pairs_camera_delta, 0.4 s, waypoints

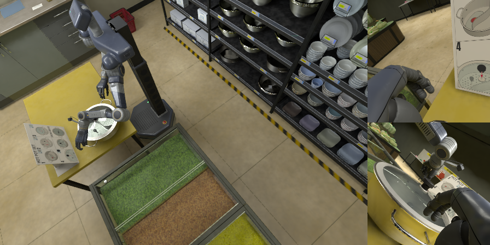R -664 -225 1671, -2 88 47, -17 46 -87, 54, tips 15 12 125, 24 81 125, 6 81 126, -10 40 66, -21 39 59. L -759 164 1479, -13 63 76, 13 -75 65, 54, tips 15 -12 125, 24 -81 126, 6 -81 125, -9 -40 65, -21 -39 59. Base. Camera 2163, -13 -46 -88

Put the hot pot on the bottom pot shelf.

R: position x=+0 y=+0 z=+0 grip=-1 thumb thumb_x=+0 thumb_y=+0 thumb_z=+0 index index_x=+0 index_y=+0 index_z=+0 middle middle_x=+0 middle_y=+0 middle_z=+0 ring ring_x=+0 ring_y=+0 ring_z=-1 little little_x=+0 little_y=+1 little_z=-1 | L: position x=+0 y=+0 z=+0 grip=-3 thumb thumb_x=+38 thumb_y=-28 thumb_z=-7 index index_x=+1 index_y=-26 index_z=-5 middle middle_x=+0 middle_y=-21 middle_z=+2 ring ring_x=+0 ring_y=-1 ring_z=+16 little little_x=+0 little_y=+1 little_z=+7 | base forward=+1 left=+0 turn_left=+0.0
